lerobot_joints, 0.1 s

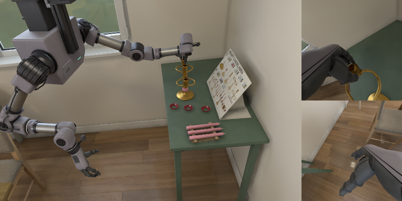R joints -46 12 132 0 -60 100, 242 -297 70, 36 55 -75, 26 -84 -48, 96, tips 15 -12 123, 26 105 124, 5 106 125, -16 106 122, -40 102 103. L joints 53 15 40 -27 -101 99, 583 525 216, 0 0 -100, 43 -90 1, 34, tips 15 -22 125, 23 -71 126, 5 -71 125, -11 -40 66, -27 -37 59. Torso joints 520. Base. Camera 784 -922 1033, -25 74 -62, 97 24 -10
{"right_j1.pos": -45.9, "right_j2.pos": 11.8, "right_j3.pos": 132.0, "right_j4.pos": 0.0, "right_j5.pos": -60.1, "right_j6.pos": 100.0, "right_grip.pos": 100, "right_thumb_x.pos": 15.0, "right_thumb_y.pos": -12.1, "right_thumb_z.pos": 123.1, "right_index_x.pos": 25.9, "right_index_y.pos": 105.5, "right_index_z.pos": 124.4, "right_middle_x.pos": 5.0, "right_middle_y.pos": 106.4, "right_middle_z.pos": 125.3, "right_ring_x.pos": -16.1, "right_ring_y.pos": 106.2, "right_ring_z.pos": 121.7, "right_little_x.pos": -39.7, "right_little_y.pos": 102.0, "right_little_z.pos": 103.2, "left_j1.pos": 52.7, "left_j2.pos": 14.8, "left_j3.pos": 40.0, "left_j4.pos": -27.3, "left_j5.pos": -101.4, "left_j6.pos": 99.4, "left_grip.pos": 35, "left_thumb_x.pos": 15.0, "left_thumb_y.pos": -22.3, "left_thumb_z.pos": 124.7, "left_index_x.pos": 22.6, "left_index_y.pos": -70.6, "left_index_z.pos": 126.0, "left_middle_x.pos": 5.0, "left_middle_y.pos": -71.5, "left_middle_z.pos": 125.4, "left_ring_x.pos": -11.3, "left_ring_y.pos": -40.2, "left_ring_z.pos": 65.9, "left_little_x.pos": -27.0, "left_little_y.pos": -37.4, "left_little_z.pos": 59.2, "t1.pos": 520.2, "forward.pos": 0.0, "left.pos": 0.0, "turn_left.pos": 0.0}

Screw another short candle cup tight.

{"right_j1.pos": -46.0, "right_j2.pos": 11.9, "right_j3.pos": 132.0, "right_j4.pos": 0.0, "right_j5.pos": -60.0, "right_j6.pos": 100.1, "right_grip.pos": 100, "right_thumb_x.pos": 15.0, "right_thumb_y.pos": -12.0, "right_thumb_z.pos": 123.1, "right_index_x.pos": 25.9, "right_index_y.pos": 105.4, "right_index_z.pos": 124.4, "right_middle_x.pos": 5.0, "right_middle_y.pos": 106.3, "right_middle_z.pos": 125.3, "right_ring_x.pos": -16.1, "right_ring_y.pos": 106.2, "right_ring_z.pos": 121.8, "right_little_x.pos": -39.7, "right_little_y.pos": 102.0, "right_little_z.pos": 103.2, "left_j1.pos": 50.8, "left_j2.pos": 15.0, "left_j3.pos": 43.6, "left_j4.pos": -27.2, "left_j5.pos": -101.0, "left_j6.pos": 95.9, "left_grip.pos": 17, "left_thumb_x.pos": 15.0, "left_thumb_y.pos": -27.3, "left_thumb_z.pos": 124.7, "left_index_x.pos": 22.6, "left_index_y.pos": -68.6, "left_index_z.pos": 126.0, "left_middle_x.pos": 5.0, "left_middle_y.pos": -66.5, "left_middle_z.pos": 125.4, "left_ring_x.pos": -11.5, "left_ring_y.pos": -40.2, "left_ring_z.pos": 65.5, "left_little_x.pos": -27.4, "left_little_y.pos": -37.8, "left_little_z.pos": 58.5, "t1.pos": 520.2, "forward.pos": 0.1, "left.pos": 0.1, "turn_left.pos": 0.0}
